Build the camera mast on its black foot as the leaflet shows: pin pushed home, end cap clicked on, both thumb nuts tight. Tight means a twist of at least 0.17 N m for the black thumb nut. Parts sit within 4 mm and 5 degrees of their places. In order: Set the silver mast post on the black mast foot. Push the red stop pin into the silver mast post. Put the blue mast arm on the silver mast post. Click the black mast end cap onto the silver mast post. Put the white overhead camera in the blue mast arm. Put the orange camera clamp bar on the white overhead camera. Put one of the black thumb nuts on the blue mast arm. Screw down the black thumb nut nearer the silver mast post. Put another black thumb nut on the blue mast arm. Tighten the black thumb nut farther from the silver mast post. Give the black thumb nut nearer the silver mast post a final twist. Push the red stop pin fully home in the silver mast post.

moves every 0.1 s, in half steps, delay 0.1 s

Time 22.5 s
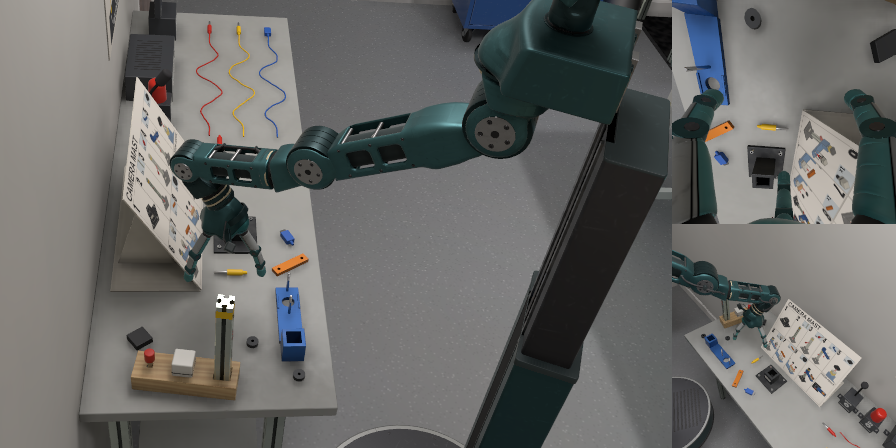C543 R475812551500600500405500532148t500416653i573542653m427542653e516729535

hold
R495504493500506502500t500506500i495497500m505497500
R488508485502514504500t500512500i490494500m510494500
R481512474501524506500i490494500m510494500
R472516463501534510500t500509500i491495500m509495500
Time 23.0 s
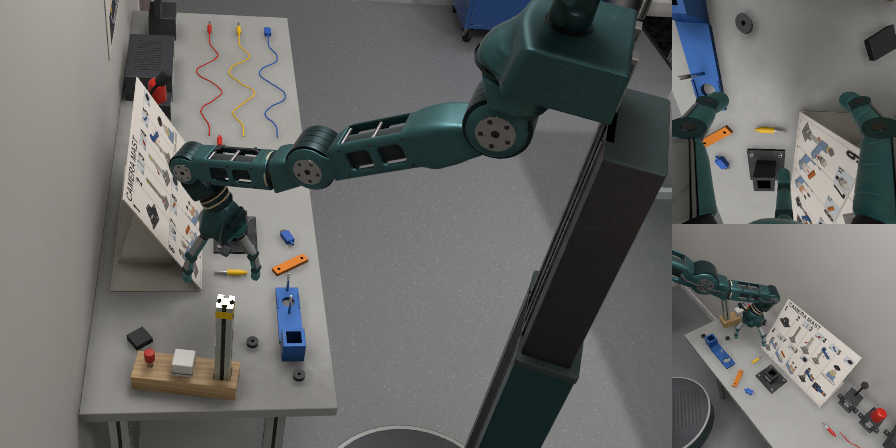C543 R473813549498600501408498538134t500424653i565538653m435538653e515729535

R467514452501544510500t500506500i491495500m509495500
R462508440501554508500t500505500i491495500m509495500
R461494431499562508500t500505500i491495500m509495500
R468482424495566506500t500507500i491495500m509495500
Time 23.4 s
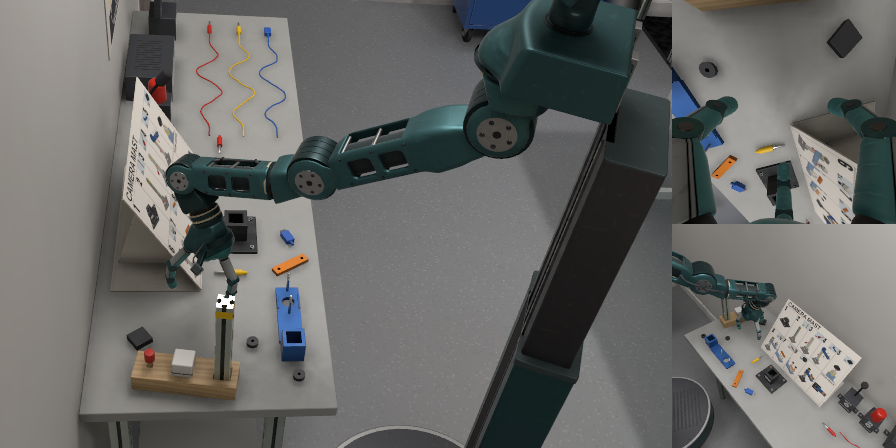C543 R466815538493600504427492567113t500433653i555532653m445532653e516731531

R478466421494568503500t500508500i491495500m510495500
R489450418492568503500t500508500i491495500m509495500
R507436418490568503500t500508500i496498500m504498500
R523422420490566501500t500508500i496498500m504498500
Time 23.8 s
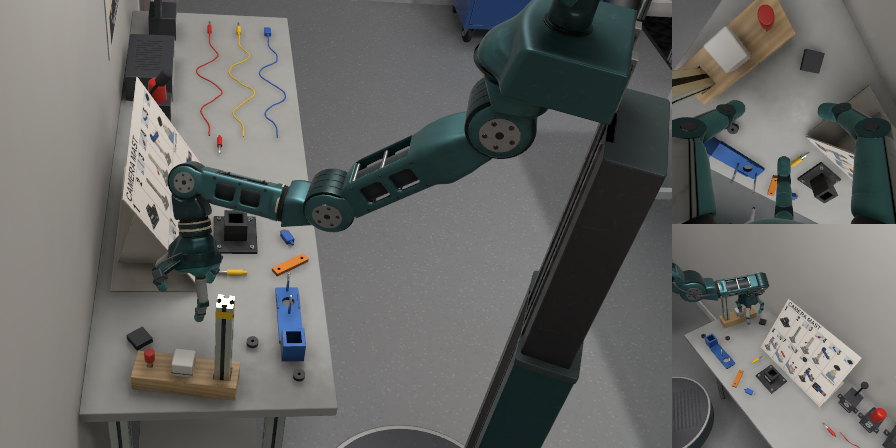C543 R462807521492600503467494594091t500442653i545526653m455526653e524743523

R535414421490562499500t500508500
R542410426490558499500t500499500i494497499m506497499
R547412435492556499500t500509499i483490497m517490497
R549414441492554497500t500502500i498499500m502499500
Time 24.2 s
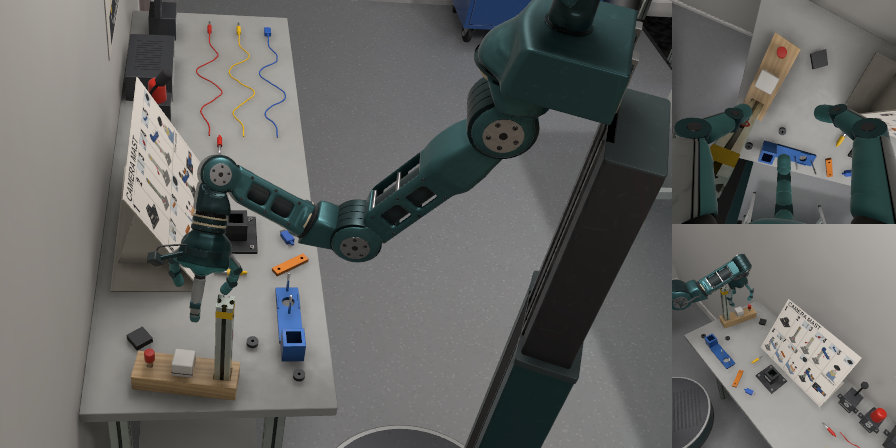C543 R469789505492600500511501599080t500448653i541523652m460523652e536753516

R546422451494550495500t500512498i492495498m508495498
R539434460497546492500t500499500i509505501m491505501
R529454473499540490500
R520472486501532490500
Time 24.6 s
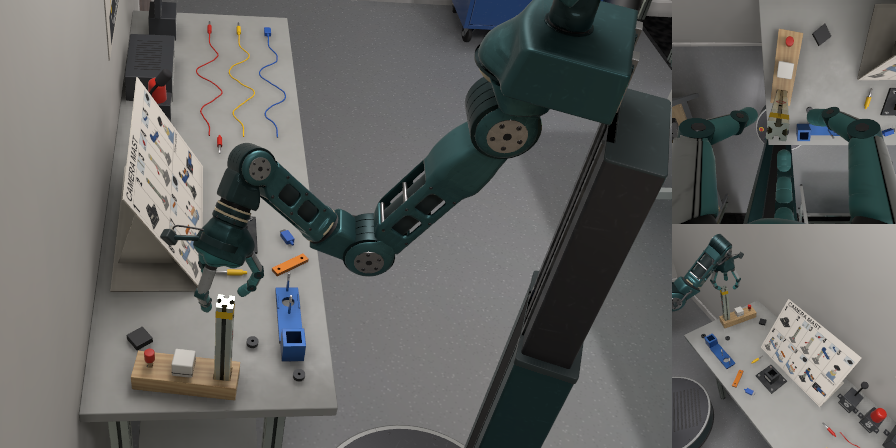C543 R478773495496600499545503589069t500455652i536521652m464521652e541756511

R511492495501520492500
R504508498
R502512500
hold
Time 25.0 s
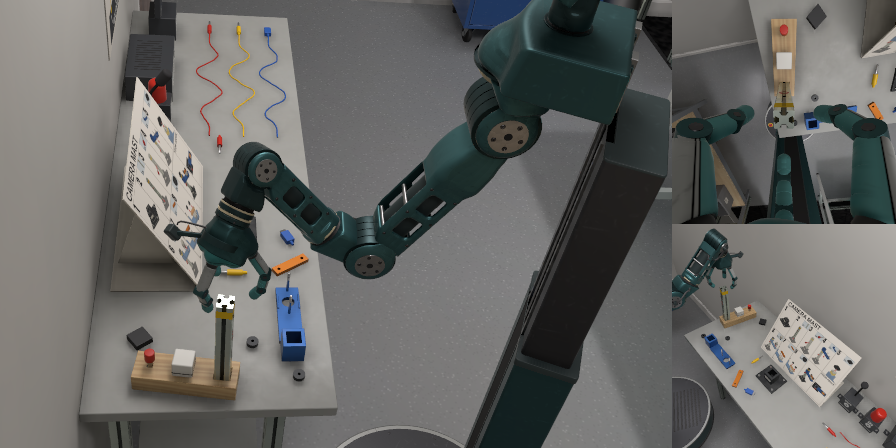C543 R481772493500600500555500583079t500452652i542524652m459524652e541756509

R500502500
hold
hold
R500502500t500501500
R498510500t500505500i496498500m504498500
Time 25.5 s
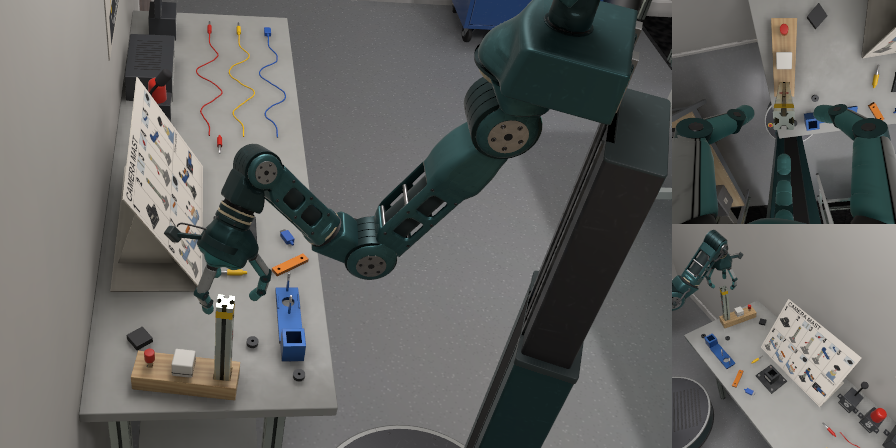C543 R481773493500600500555500583079t500452652i542524652m459524652e542757509

R498522500502500500500
R498538500t500505500i496498500m504498500
R500552500t500505500i496498500m504498500
R500560500t500505500i496498500m504498500
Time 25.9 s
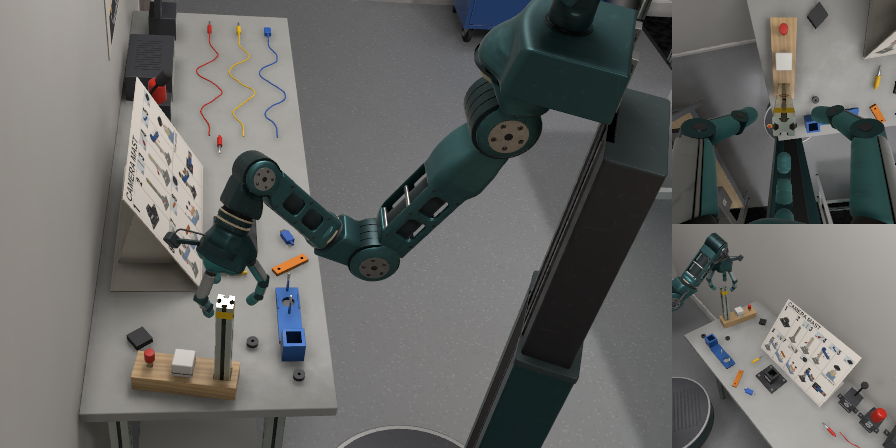C543 R480777493500600500555500583071t500457652i539522652m462522652e544758509

R500562500t500505500i496498500m504498500
R500554500t500505500i496498500m504498500
R500542500t500505500i496498500m504498500
R500528500t500505500i496498500m504498500
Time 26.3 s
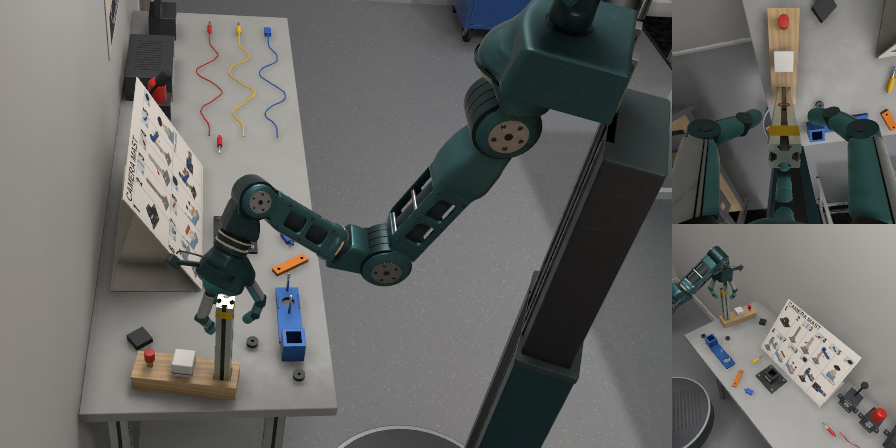C543 R480790493500600500555499583061t500463652i535520652m466520652e549760509

R500518500t500505500i496498500m504498500
R500508500t500505500i496498500m504498500
Rt500505500i496498500m504498500
Rt500505500i496498500m504498500
